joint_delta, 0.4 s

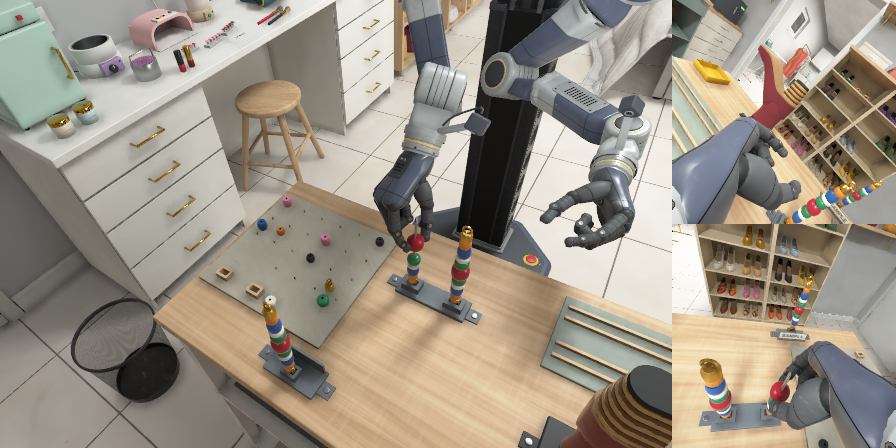R joints -48 36 22 86 -29 -79 53, 560 44 134, 15 34 -93, 91 -42 0, 12, tips 15 28 125, 15 65 126, 6 45 65, -10 43 57, -22 41 52. L joints 90 -35 -42 118 57 -54 0, 473 235 174, 78 -60 -18, -61 -79 0, 21, tips 16 -21 125, 15 -72 125, 7 -44 74, -10 -40 66, -22 -39 60. Torso joints 556. Base. Camera 992 237 652, -55 -45 -71, -55 83 -9

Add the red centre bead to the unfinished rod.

R499479502488504529515500t501499500i500501500m500500500r500500500l500500500 L500500500500499500501501t500501500i500500500m500500500r500500500l500500500 B500500500
